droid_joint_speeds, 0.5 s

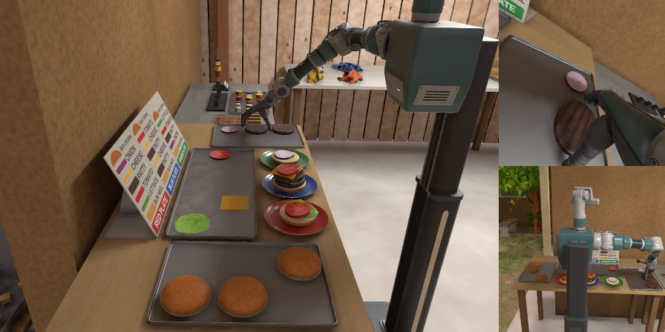R joints 68 78 -114 67 84 -10 26, 470 -609 22, 1 -1 -100, 93 -37 1, 96, tips 15 -20 119, 21 113 120, 4 114 121, -13 114 117, -28 111 97. Torso joints 833. Base. Camera 517 1080 639, -1 -90 -43, -100 0 2

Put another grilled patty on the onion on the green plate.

[-0.03, -0.03, 0.00, -0.04, 0.04, 0.03, -0.02, 0.00, 0.000, 0.004, 0.002, 0.000, -0.003, 0.001, 0.000, -0.003, 0.002, 0.000, -0.004, 0.002, 0.001, -0.003, 0.002, 0.000, 0.000, 0.000, 0.000]
